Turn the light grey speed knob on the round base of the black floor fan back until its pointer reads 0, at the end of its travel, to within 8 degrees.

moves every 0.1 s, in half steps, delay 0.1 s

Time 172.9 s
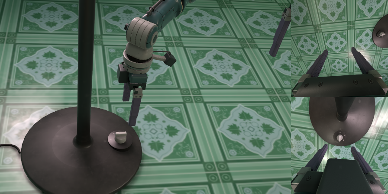C542 R512678426497600498479501598080e540609475 L604627435500600500401500485080e659573443

hold
hold
hold
hold
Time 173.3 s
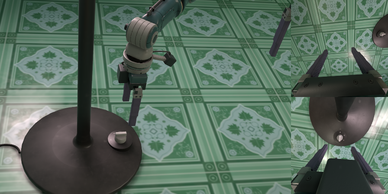C542 R512678426497600498479501598080e540609475 L604627435500600500401500485080e659573443

hold
hold
hold
hold
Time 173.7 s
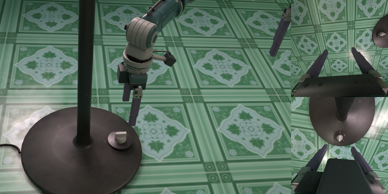C542 R512678426497600498479501598080e540609475 L604627435500600500401500485080e659573443

hold
hold
hold
hold
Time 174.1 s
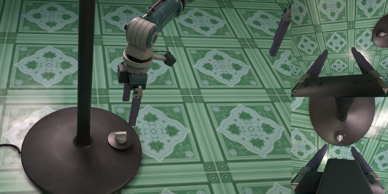C542 R512678426497600498479501598080e540609475 L604627435500600500401500485080e659573443

hold
hold
hold
hold
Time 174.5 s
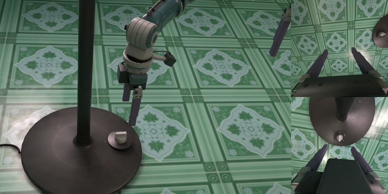C542 R512678426497600498479501598080e540609475 L604627435500600500401500485080e659573443

done
